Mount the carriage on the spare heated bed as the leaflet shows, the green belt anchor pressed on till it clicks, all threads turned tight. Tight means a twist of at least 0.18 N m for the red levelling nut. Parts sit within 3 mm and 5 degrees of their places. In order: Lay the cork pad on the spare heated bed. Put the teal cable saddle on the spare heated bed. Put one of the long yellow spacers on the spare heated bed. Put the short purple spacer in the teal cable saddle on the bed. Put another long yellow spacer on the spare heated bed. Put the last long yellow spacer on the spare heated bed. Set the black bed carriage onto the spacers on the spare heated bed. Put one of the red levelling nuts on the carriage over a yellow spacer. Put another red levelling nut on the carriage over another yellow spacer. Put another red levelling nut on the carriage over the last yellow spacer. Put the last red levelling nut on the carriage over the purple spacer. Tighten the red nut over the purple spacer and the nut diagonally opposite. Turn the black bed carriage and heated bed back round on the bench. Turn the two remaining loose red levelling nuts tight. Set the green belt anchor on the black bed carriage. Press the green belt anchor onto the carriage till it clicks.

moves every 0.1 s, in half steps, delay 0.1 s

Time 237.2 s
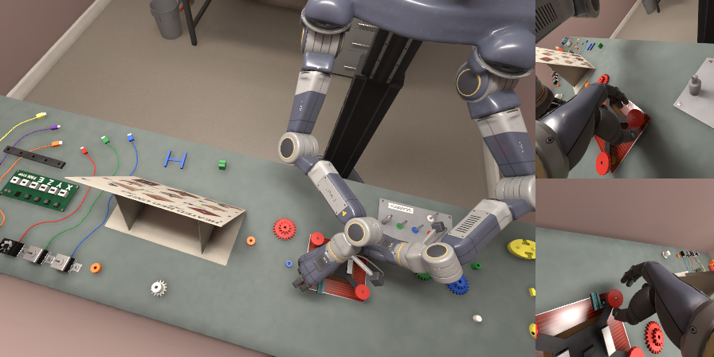C562 R536712283500600500415500448053t515513624i523580626m507581625r490540566l478539559e525674367 L580712304500600500578500438052t515487625i523419625m506420625r490460566l478461559e662656326

R499516502t501509500i500496500m500496500r500500499l501500499 L501516504t501491499i500504500m500504499r500500499l501500499
R501518502t500503500i500499500m500499500r500501500l501500500 L503518505t500497500i500501500m500501500r499500500l501500500
R501516502t500508499i500495499m500495499r500501499l500500499 L503516505t500492499i500505500m500504500r500500499l500500499
R501514502t500497500i501500500m499500500r500500501l500500501 L501514504499500498500t500503500i500501500m500500501r500500501l500500501
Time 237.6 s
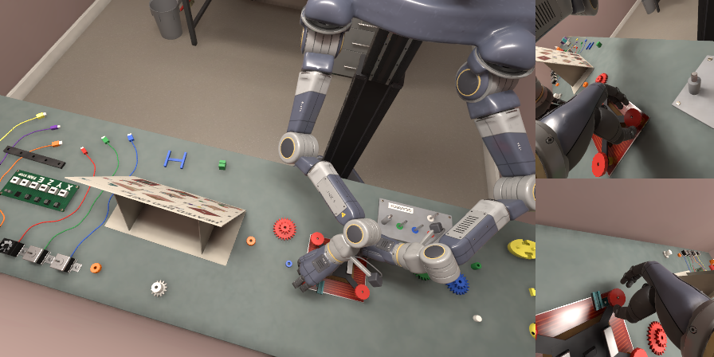C562 R536715283500600500415500448045t515518624i523578626m507578625r490540565l479539559e526674368 L580715305500600500578500438044t515481624i523422625m506422625r490460565l479461559e662657327

R499512504 L499512504
R499510504i500502500m500502500 L499510504500500500500m500499500
R499506504 L499508502i500499500
R499502502
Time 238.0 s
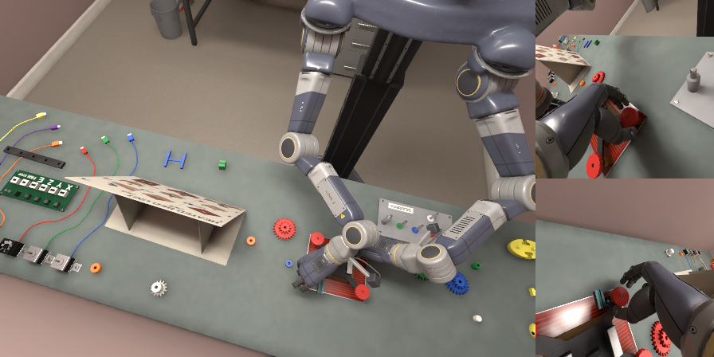C562 R537718283500600500415500448047t515516624i524578625m506578625r490540566l479539560e526675368 L580718305500600500578500438046t515484624i523423625m506422625r490460566l479461560e662659328

hold
hold
hold
R499498502498498499500 L499498502500498500500
R499498502498496499500 L499498502500494500500e503494497
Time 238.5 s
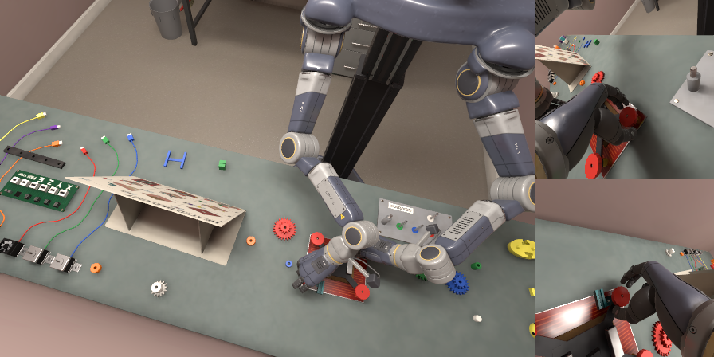C562 R537718283500600500415500448048t515516624i524578625m506578625r490540566l479539560e526675368 L580718305500600500579500438046t515484624i523422625m506422625r490460566l479461560e662659328

R499500504500488500500 L499498504500488500500
R501498504500476500500 L499498504498478499500
R501498502500448500500 L499500504498446499500
R499500502500422500500 L501498504500414500500e561516542
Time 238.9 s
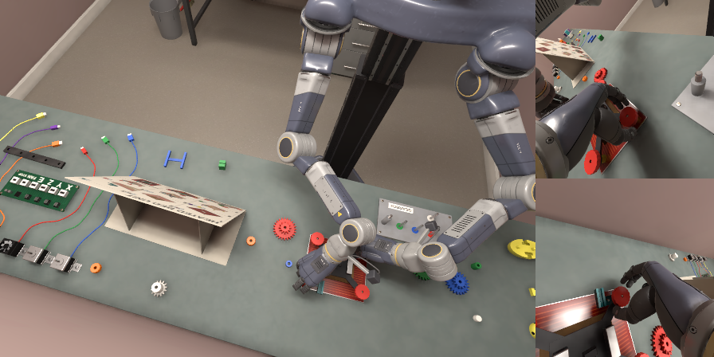C562 R537718283500600500421500439048t515516624i524578625m506578625r490540566l479539560e524677371 L580718305501600500584499446047t515484624i523422625m506422625r490460566l479461560e664659329

R499498504500414500500 L501498504500406500500e555522548
R499496504498414499500 L499498504500408500500e535540553
R499498502498418499500e455502527 L498498501499412502500
R498500501500420500500 L498498501498414499500e502546544
